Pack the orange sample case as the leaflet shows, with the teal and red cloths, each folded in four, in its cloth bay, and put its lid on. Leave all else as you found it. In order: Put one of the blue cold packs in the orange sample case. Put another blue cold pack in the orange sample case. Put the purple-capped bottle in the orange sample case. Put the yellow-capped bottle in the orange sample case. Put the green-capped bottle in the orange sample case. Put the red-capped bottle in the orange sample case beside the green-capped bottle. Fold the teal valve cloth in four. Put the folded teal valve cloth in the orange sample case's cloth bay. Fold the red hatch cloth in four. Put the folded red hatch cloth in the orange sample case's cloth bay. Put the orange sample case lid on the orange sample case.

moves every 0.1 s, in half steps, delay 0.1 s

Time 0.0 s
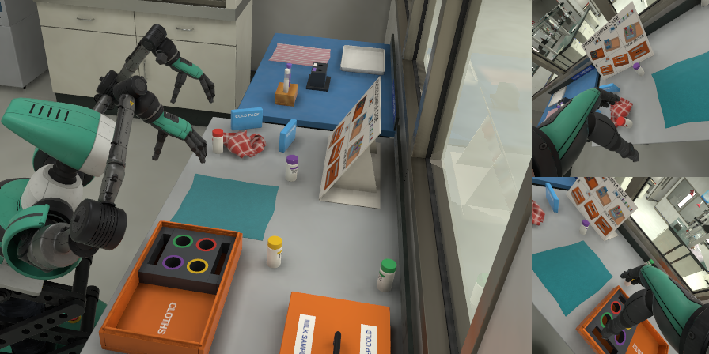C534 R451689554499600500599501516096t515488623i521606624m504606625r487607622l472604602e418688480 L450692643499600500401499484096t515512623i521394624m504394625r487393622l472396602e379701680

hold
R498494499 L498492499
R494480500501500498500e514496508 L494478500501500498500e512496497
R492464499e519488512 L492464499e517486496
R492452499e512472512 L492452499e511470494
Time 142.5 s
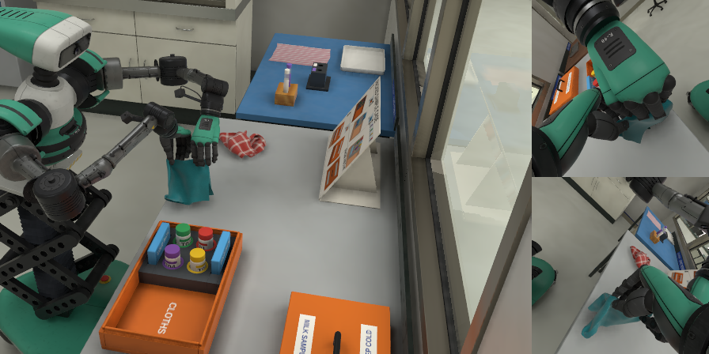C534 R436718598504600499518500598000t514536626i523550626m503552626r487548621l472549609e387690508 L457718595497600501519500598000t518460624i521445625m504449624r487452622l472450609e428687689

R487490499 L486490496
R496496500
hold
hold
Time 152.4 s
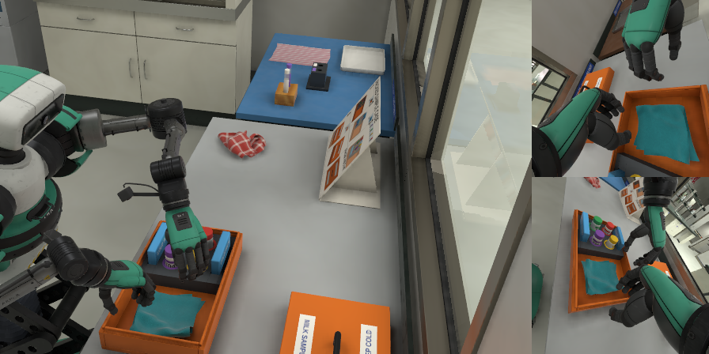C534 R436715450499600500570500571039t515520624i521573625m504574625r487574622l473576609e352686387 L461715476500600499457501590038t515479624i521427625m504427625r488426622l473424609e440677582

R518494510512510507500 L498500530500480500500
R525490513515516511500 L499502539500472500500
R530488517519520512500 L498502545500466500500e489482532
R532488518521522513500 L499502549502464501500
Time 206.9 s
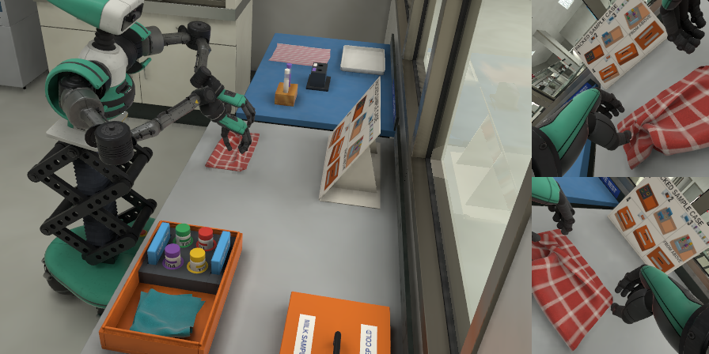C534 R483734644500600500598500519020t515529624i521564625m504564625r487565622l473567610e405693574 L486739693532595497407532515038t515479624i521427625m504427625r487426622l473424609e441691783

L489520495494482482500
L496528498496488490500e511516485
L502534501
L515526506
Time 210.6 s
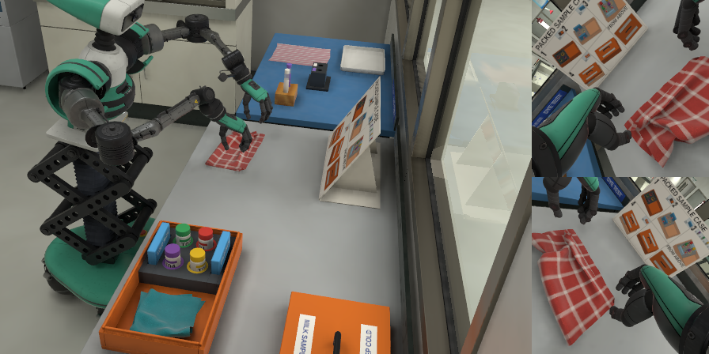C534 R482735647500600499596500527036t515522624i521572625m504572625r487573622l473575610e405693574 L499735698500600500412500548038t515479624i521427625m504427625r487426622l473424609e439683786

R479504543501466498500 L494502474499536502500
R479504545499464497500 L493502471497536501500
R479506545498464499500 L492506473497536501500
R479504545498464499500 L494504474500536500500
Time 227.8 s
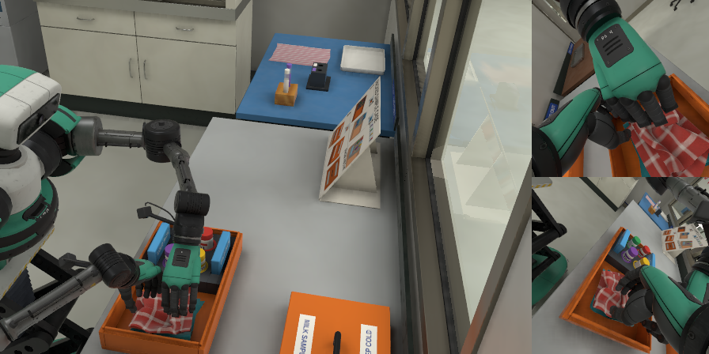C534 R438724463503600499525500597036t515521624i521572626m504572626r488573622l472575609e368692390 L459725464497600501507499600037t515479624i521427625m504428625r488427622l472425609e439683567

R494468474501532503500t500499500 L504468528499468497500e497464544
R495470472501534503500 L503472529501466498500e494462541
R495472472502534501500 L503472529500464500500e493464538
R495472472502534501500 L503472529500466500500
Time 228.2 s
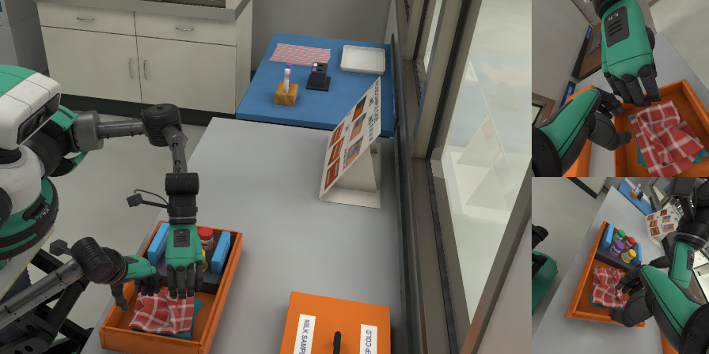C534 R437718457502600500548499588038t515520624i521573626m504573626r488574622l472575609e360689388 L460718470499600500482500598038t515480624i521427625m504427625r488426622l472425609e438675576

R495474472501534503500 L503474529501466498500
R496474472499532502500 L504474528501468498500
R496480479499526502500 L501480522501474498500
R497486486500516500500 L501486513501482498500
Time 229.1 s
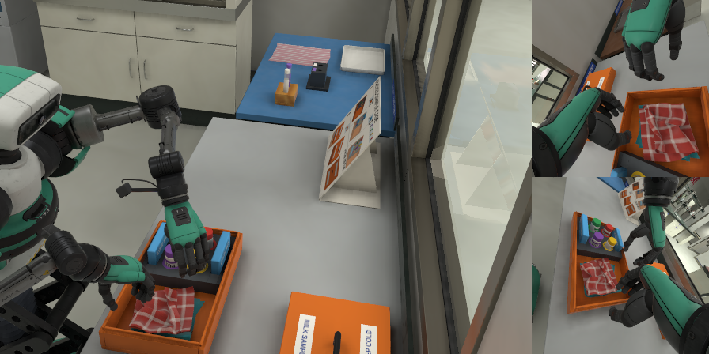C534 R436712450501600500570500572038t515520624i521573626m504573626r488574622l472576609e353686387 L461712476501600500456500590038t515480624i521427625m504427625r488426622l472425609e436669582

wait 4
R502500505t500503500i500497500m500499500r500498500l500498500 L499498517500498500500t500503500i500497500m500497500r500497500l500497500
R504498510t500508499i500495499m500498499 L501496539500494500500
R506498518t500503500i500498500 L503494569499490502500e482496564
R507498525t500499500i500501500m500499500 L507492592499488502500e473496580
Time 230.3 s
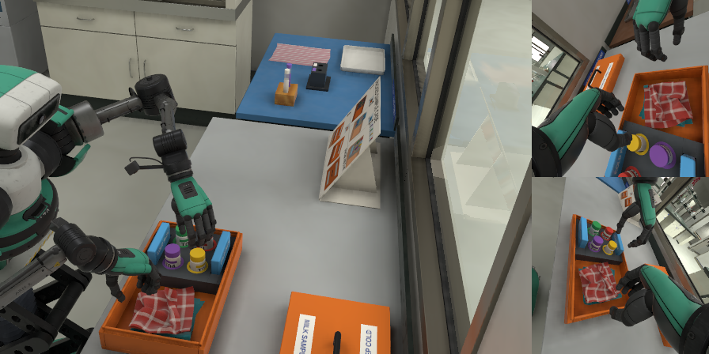C534 R439712457500600500570500571034t515522624i521571626m504571625r488572622l472574609e361687388 L463710504501600500445501583044t515483624i521424625m504424625r488423622l472422609e425670608

R512508533500522500500 L506490609502486501500
R512514538500530500500 L506492609500486500500
R514514539500534500500 L509490608500486500500
R514516539500536500500 L509490608501486503500e436516558
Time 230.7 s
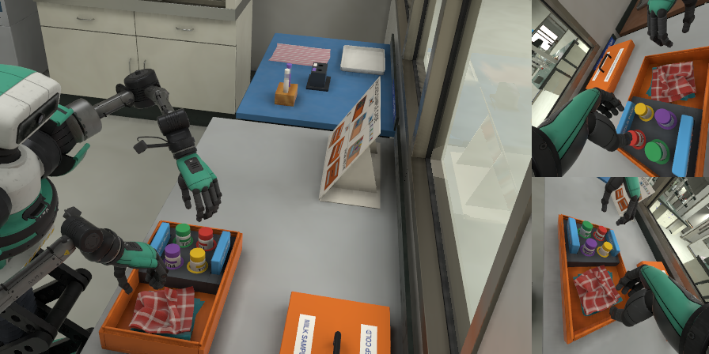C534 R441714465500600500582500558034t515522624i521571626m504571625r488572622l472574609e368687390 L464708527501600499436501577044t515483624i521424625m504424625r488423622l472422609e413675624

R514516539500538500500 L508492605501486503500e437516551
R514514539501538498500 L506492598502486501500e440518540
R516516539501538498500 L504494578502490501500e453514528
R516514539500538500500 L503494554502494501500
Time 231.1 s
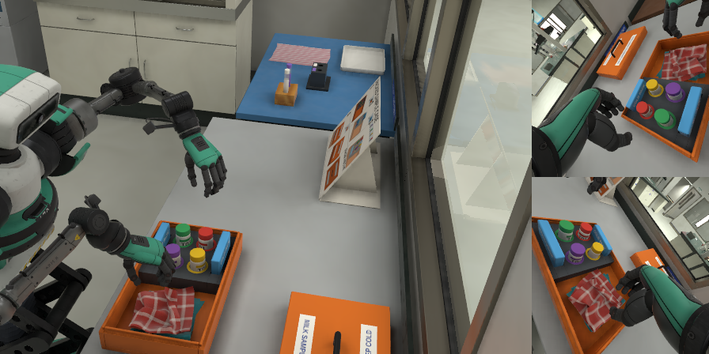C534 R444717472500600500593500537034t515522624i521571626m504571625r488572622l472574609e376688393 L466706546501600500429501571044t515483624i521424625m504424625r488423622l472422609e402677632

R514514539498538499500 L504496526
R514516539498538499500
R515518537501536498500 L500500500
R514522534500532500500e551500539
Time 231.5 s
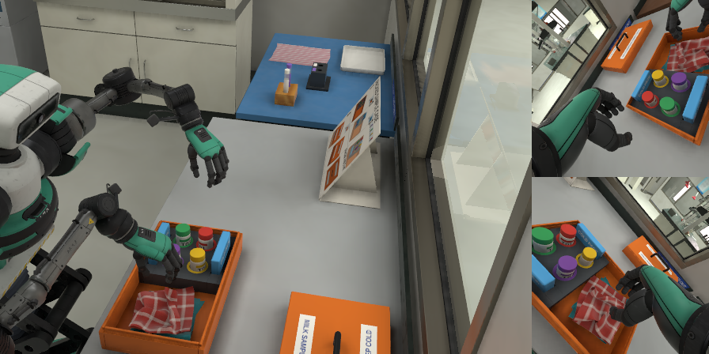C534 R448721481500600500600500506034t515522624i521571626m504571625r488572622l472574609e393689402 L467706554500600500427500569044t515483624i521424625m504424625r488423622l472422609e398679634

R510536524500522500500e535504530
R505548513500512500500
R500558504500506500500
R499558502
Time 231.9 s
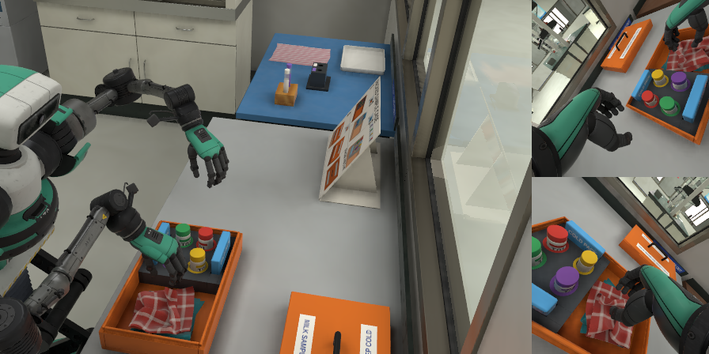C534 R450730485500600500600500491034t515522624i521571626m504571625r488572622l472574609e398692407 L466706554500600500427500569044t515483624i521424625m504424625r488423622l472422609e398679634

R498552499
R500540500
R500528500
R500518500
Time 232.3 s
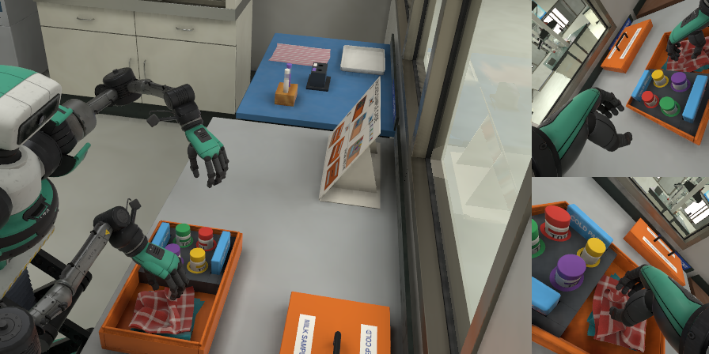C534 R450739486500600500600500491034t515522624i521571626m504571625r488572622l472574609e397696406 L466706554500600500427500569044t515483624i521424625m504424625r488423622l472422609e398679634

R500508500
R500502500
hold
hold
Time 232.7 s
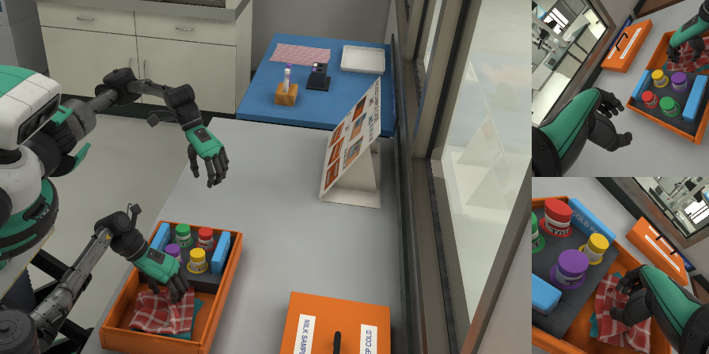C534 R450742486500600500600500491034t515522624i521571626m504571625r488572622l472574609e397697406 L466706554500600500427500569044t515483624i521424625m504424625r488423622l472422609e398679634

R500502500
R500508500
R501510498
R501510498
hold
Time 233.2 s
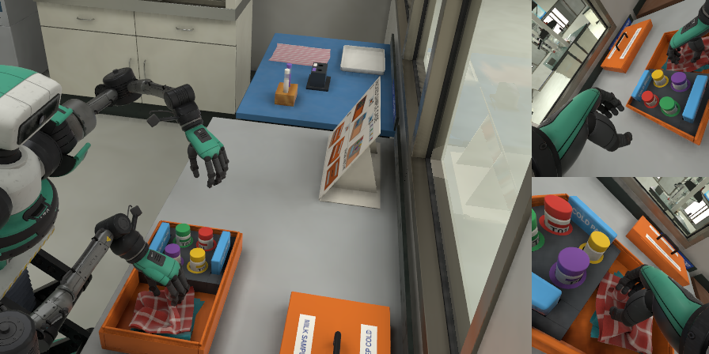C534 R450743485500600500600500491034t515522624i521571626m504571625r488572622l472574609e397698406 L466706554500600500427500569044t515483624i521424625m504424625r488423622l472422609e398679634

hold
hold
Rt500505500i500495500m500495500r500495500l500494500
hold
Ri500494500m500495500r500495500l500495500
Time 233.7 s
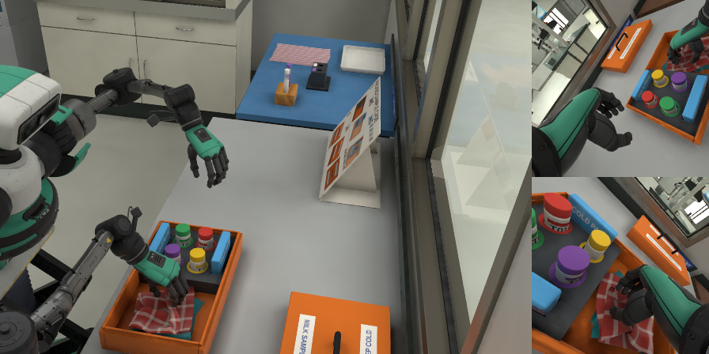C534 R450744485500600500600500491027t515526624i521568626m504568625r488568622l472569609e397698406 L466706554500600500427500569044t515483624i521424625m504424625r488423622l472422609e398679634

Rt500504500i500494500m500495500r500495500l500495500
Rt500504500i500494500m500495500r500495500l500495500
Rt500504500i500494500m500495500r500495500l500495500
Rt500504500i500494500m500495500r500495500l500495500
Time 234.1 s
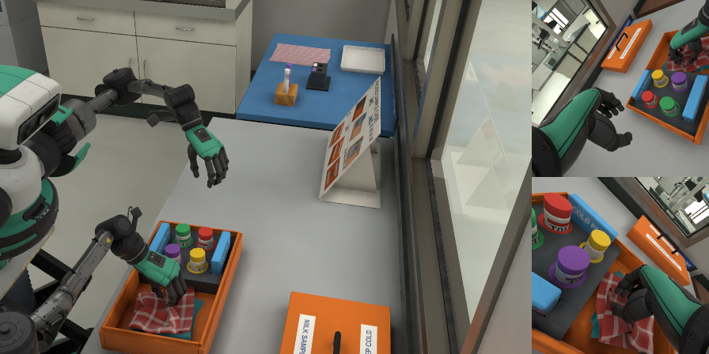C534 R450744485500600500600500491016t515530624i521561626m504562625r488562622l472563609e397698406 L466706554500600500427500569044t515483624i521424625m504424625r488423622l472422609e398679634

Rt500504500i500494500m500495500r500495500l500496500
Rt500504500i500494500m500495500r500494500l500496500
Rt500504500i500494500m500495500r500494500l500495500
Rt500504500i500493499m500495500r500494500
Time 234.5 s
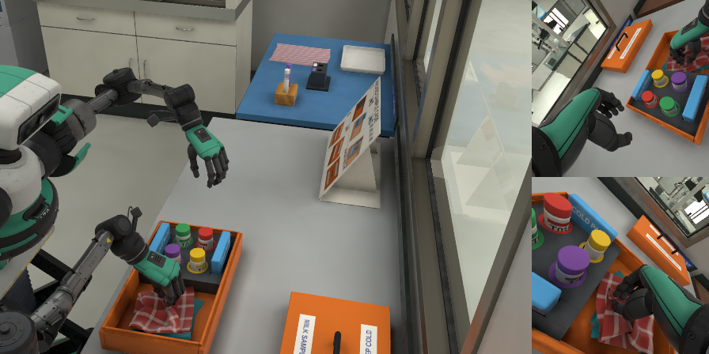C534 R450744485500600500600500491006t515534624i521555626m504556626r488556622l472559609e397698406 L466706554500600500427500569044t515483624i521424625m504424625r488423622l472422609e398679634

Rt500505500i500493499m500494500r500494500l501495500
Rt500505500m500494500r500494500l501495500
Rt500506500m500494500l500495500
Rt500504499m500499499l500496500
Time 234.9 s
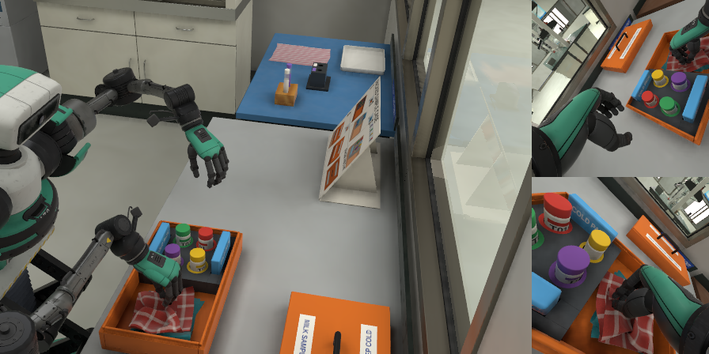C534 R450744485500600500600500491000t515536626i522550625m504549626r487548622l472551609e397698406 L466706554500600500427500569044t515483624i521424625m504424625r488423622l472422609e398679634

Rt501512496i499493497m500497498
Rt502519493i498490496m500495497
Rt503523492i498489495
hold
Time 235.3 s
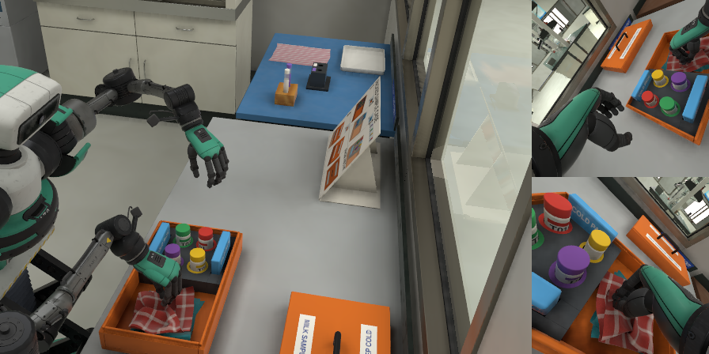C534 R450744485500600500600500491000t512538625i521548625m503547625r488548622l472549609e397698406 L466706554500600500427500569044t515483624i521424625m504424625r488423622l472422609e398679634

Rm501496498
hold
hold
R504498500t504517493
R513494501
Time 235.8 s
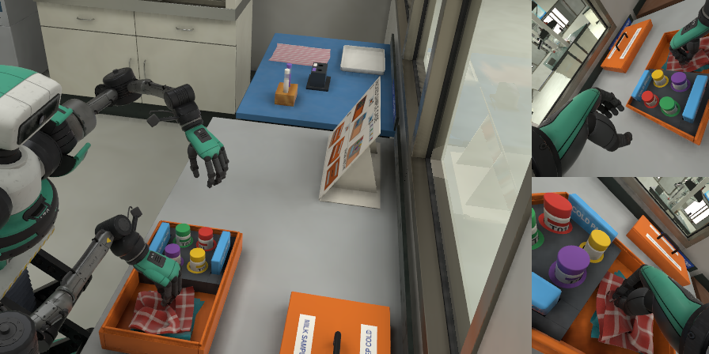C534 R450744485500600500600500491000t513542624i521549625m504547625r488547622l472549609e397698406 L466706554500600500427500569044t515483624i521424625m504424625r488423622l472422609e398679634

R520494504
R524494506e511492509
R525500506e512492512
R524504506
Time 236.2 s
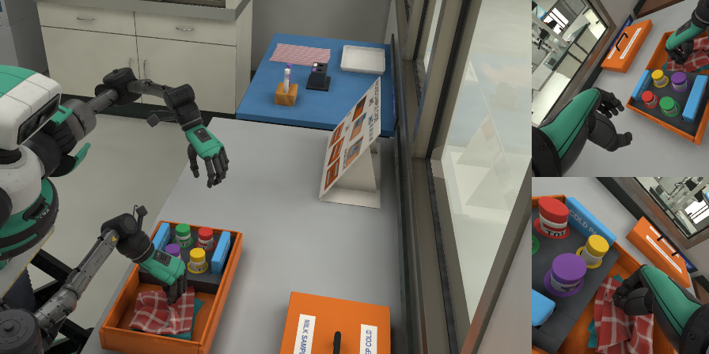C534 R455743486500600500600500491000t513542624i521549625m504547625r488547622l472549609e399697408 L466706554500600500427500569044t515483624i521424625m504424625r488423622l472422609e398679634

R519504506
R514502504
R507500503
R502500501
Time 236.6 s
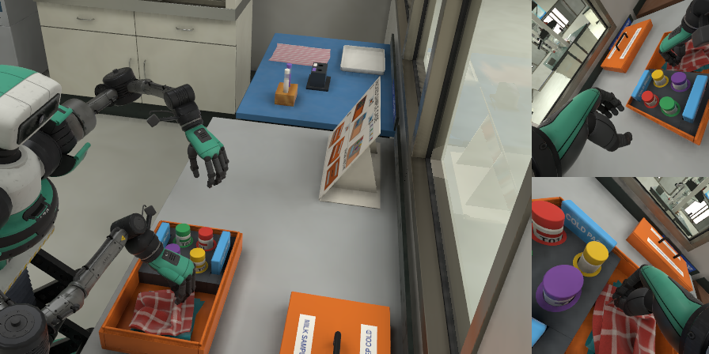C534 R458744487500600500600500491000t513542624i521549625m504547625r488547622l472549609e400697410 L466706554500600500427500569044t515483624i521424625m504424625r488423622l472422609e398679634

hold
hold
hold
R500500500
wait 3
R506500500
R513500501
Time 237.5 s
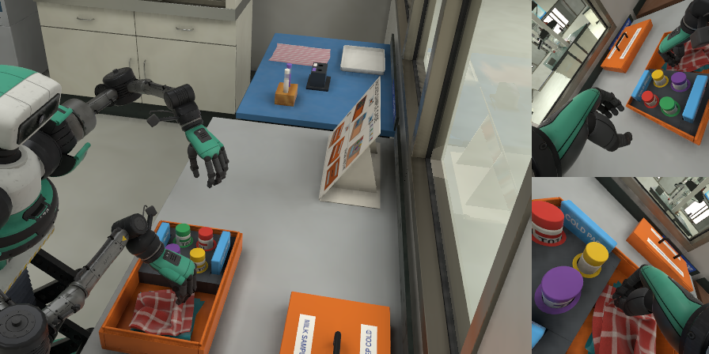C534 R459744487500600500600500491000t513542624i521549625m504547625r488547622l472549609e400697410 L466706554500600500427500569044t515483624i521424625m504424625r488423622l472422609e398679634

R514500502
R513500501
hold
hold
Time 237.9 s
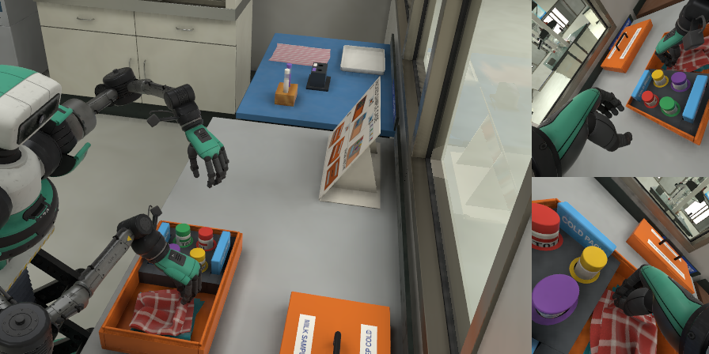C534 R462744487500600500600500491000t513542624i521549625m504547625r488547622l472549609e401697411 L466706554500600500427500569044t515483624i521424625m504424625r488423622l472422609e398679634

hold
Rt504515494i499491496m501497498r500501500l500501500
Rt503506497i500499499m500504500r500506500l499506501
Rt502494500i500508500m500511500r499516502l499511501
Rt502489500i499514500m500514500r500511500l500515500
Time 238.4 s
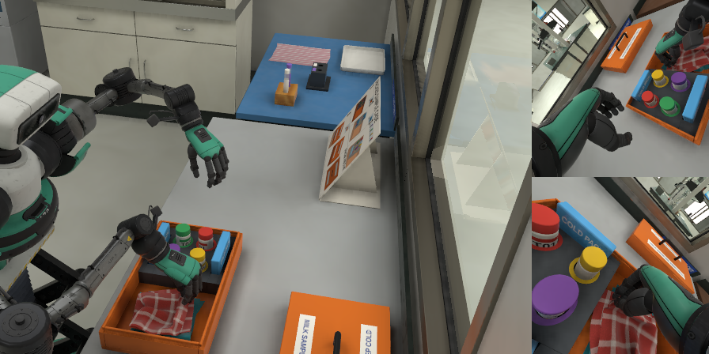C534 R461744487500600500600500491000t513542624i522550625m504550625r487551622l472553610e401697411 L466706554500600500427500569044t515483624i521424625m504424625r488423622l472422609e398679634

Rt503487501i499514500r501507499
Rt501492501i500509501m500506501r501504499
Rt500497500i500502500
Ri500499500m500501500
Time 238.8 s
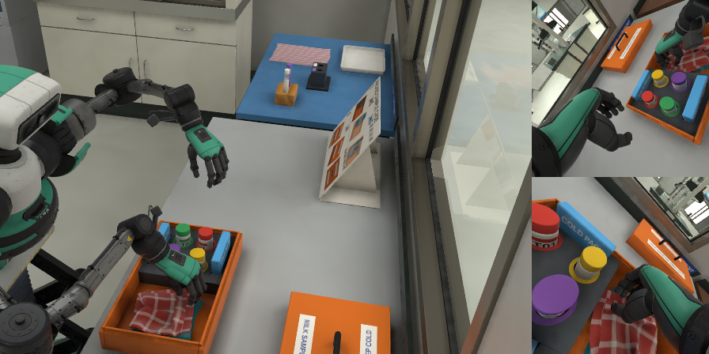C534 R461744487500600500600500491019t515530624i521565626m504562625r488562622l472566609e401697411 L466706554500600500427500569044t515483624i521424625m504424625r488423622l472422609e398679634

R502498501t500501500
R504496500
R508492497
R510484496
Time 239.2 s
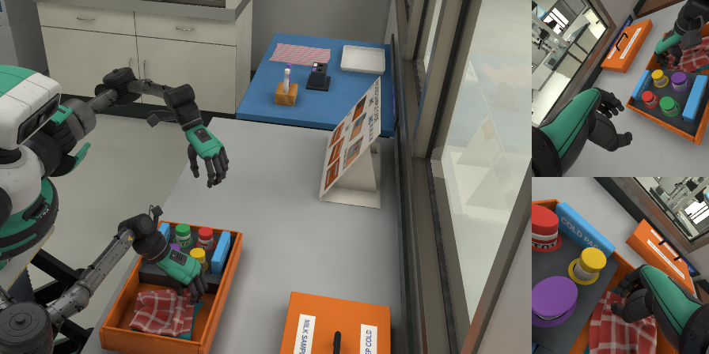C534 R462744487500600500600500491018t515530624i521563625m504563625r488564622l472566609e401697411 L466706554500600500427500569044t515483624i521424625m504424625r488423622l472422609e398679634

R511472494t500497500i500503500m500503500r500503500l500503500
R507456494
R503444493
R500436494m500501500
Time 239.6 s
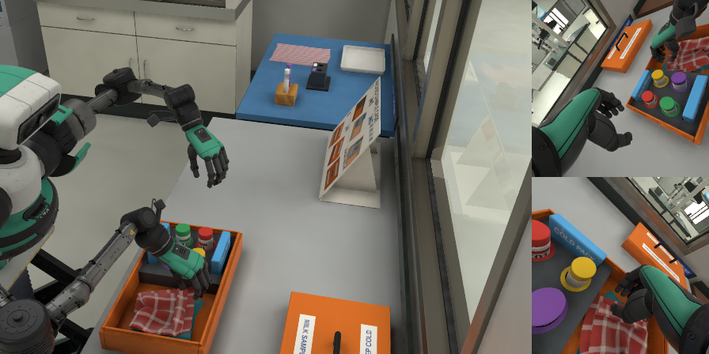C534 R464737486500600500600500491023t515528624i521566625m504566625r488566622l472568609e402695411 L467706554500600500427500569044t515483624i521424625m504424625r488423622l472422609e398679634

R499430491t500495500i500504500m500505500r500505500l500505500e500466496
R499424491t500490500i500510500m500510500r500509500l500510500e500462496
R498430490r500509499e499468497
R497446492
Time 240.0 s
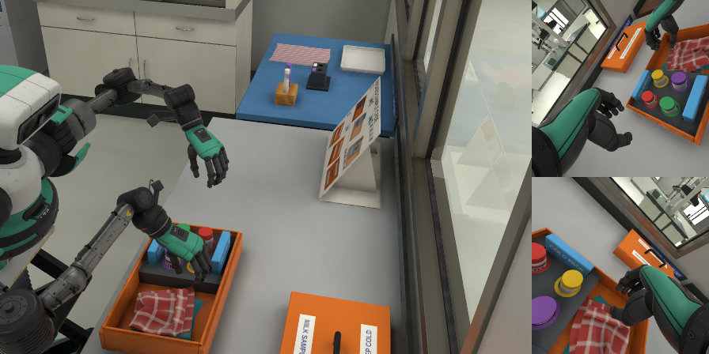C534 R464720484500600500600500491040t515520624i521574625m504574625r488574622l472577609e402687410 L466706554500600500427500569044t515483624i521424625m504424625r488423622l472422609e398679634

R498466495m500502500
hold
hold
R500500500
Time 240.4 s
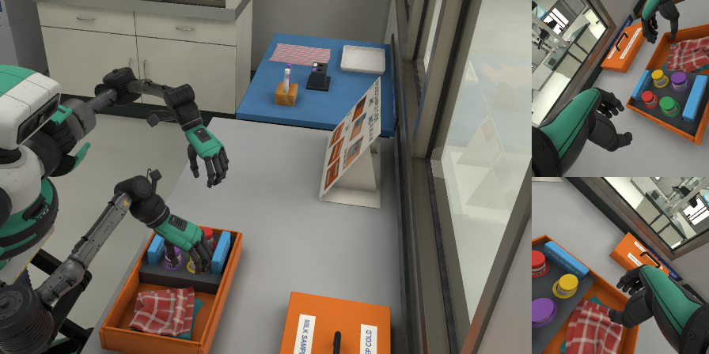C534 R464716483500600500600500491044t515518624i521576625m504576625r488577621l472578609e402685410 L466706554500600500427500569044t515483624i521424625m504424625r488423622l472422609e398679634

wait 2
B501497503
B506489513
B514477527
B522465541
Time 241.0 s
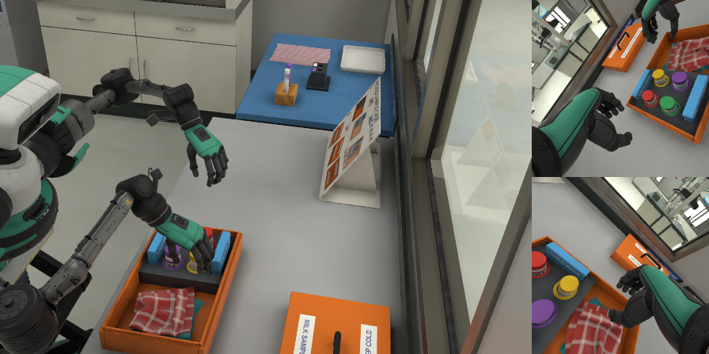C534 R465715484500600499600500494044t515518624i521576625m504576625r488577621l472578609e404685409 L466706555500600500426500567044t515483624i521424625m504424625r488423622l472422609e397679633

B527457552
B531452558
B532451560
B530453558
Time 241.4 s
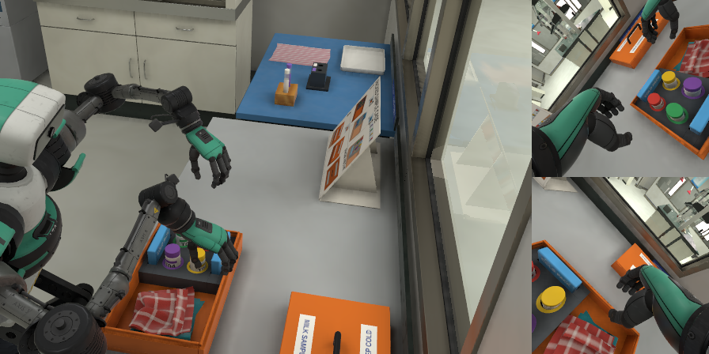C534 R481716483500600500599500511044t515518624i521576625m504576625r488577621l472578609e435685399 L469706552500600501415500553044t515483624i521424625m504424625r488423622l472422609e386679618

B526459550
B520468539
B512480524
hold
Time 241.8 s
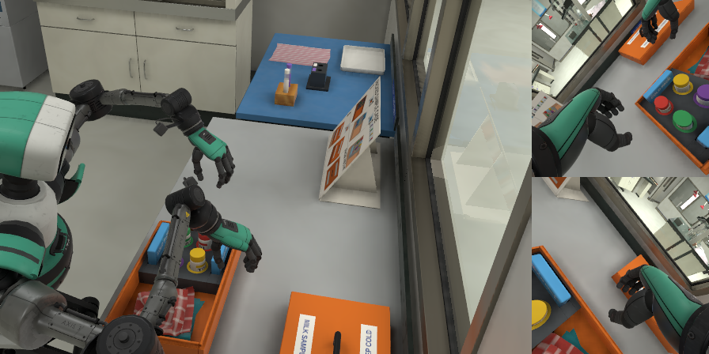C534 R491716484500600500597500523044t515518624i521576625m504576625r488577621l472578609e454685396 L471706552500600501409499542044t515483624i521424625m504424625r488423622l472422609e380679608

L493498506
hold
hold
hold
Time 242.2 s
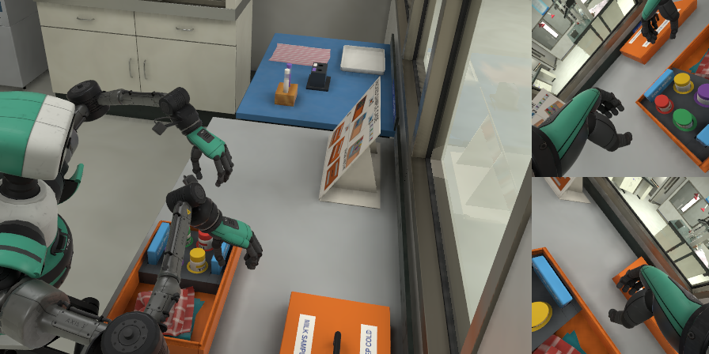C534 R490716486500600500597500523044t515518624i521576625m504576625r488577621l472578609e455685396 L470706553500600500409500542044t515483624i521424625m504424625r488423622l472422609e380679608

R510494491 L496496509500498500500 B500500500
R519484486t500498500i500502500m500502500r500502500l501502500 L486490527500496500500
R536478472500502500500 L473482547500494500500
R553478457500506500500t500498500l500502500 L467476562500490500500
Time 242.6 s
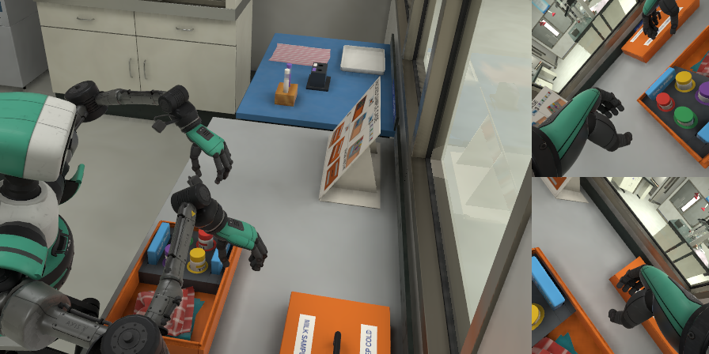C534 R495713482500600499597500522046t515516624i521578625m504578625r488578621l473580609e454685394 L468704558500600501408500540044t515483624i521424625m504424625r488423622l472422609e376680608

R568486446500508500500 L462472575500488500500
R577494441500510500500 L459472581500488500500
R579498438501512498500 L460472579499488502500
R579498438501512498500e490498483 L463474571499488502500
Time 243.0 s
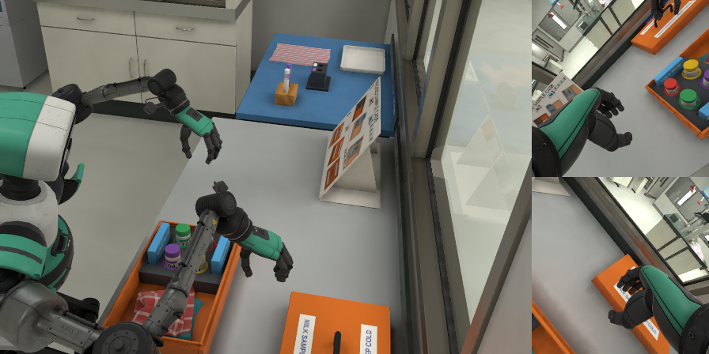C534 R511712470500600500599500515048t515516624i521578625m504578625r488578621l472581609e452685390 L460698575500600500405500531044t515483624i521424625m504424625r488423622l472422609e364684608

R579500436500512500500e494496489 L474480552
R581498437500512500500e496498494 L484486532502496501500
R580500438501510498500e500500500 L493494517
R580498438501510498500 L498498504500498500500
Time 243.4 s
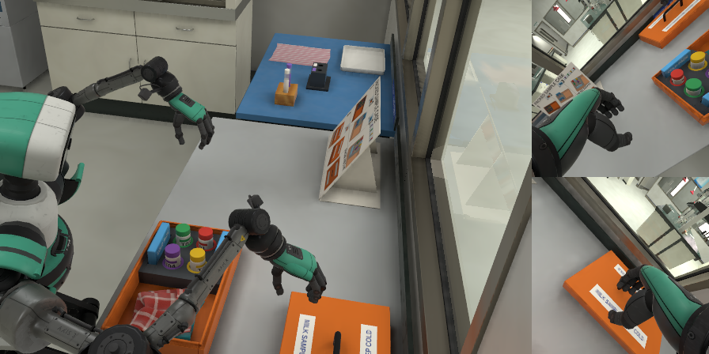C534 R528712456499600500600501507048t515516624i521578625m504578625r488578621l472581609e451684390 L456695583500600500404500527044t515483624i521424625m504424625r488423622l472422609e360685608

R578500440501512498500
R577502441501512498500 L500500500
R568514448499508497500
R557524457499506497500
